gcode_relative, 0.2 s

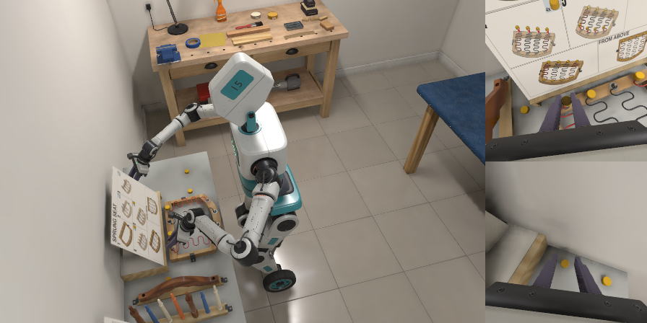R 704 -192 69, 61 14 -78, 23 -97 0, 42. L 514 226 86, 57 -12 -81, -20 -98 1, 23. Base. Camera 282 1168 1568, -10 -67 -74, -98 20 -6

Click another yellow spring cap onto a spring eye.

T2 G91 G1 X0.8 Y5.2 Z-7.7 A0.1 B0.0 C0.1 S12.1
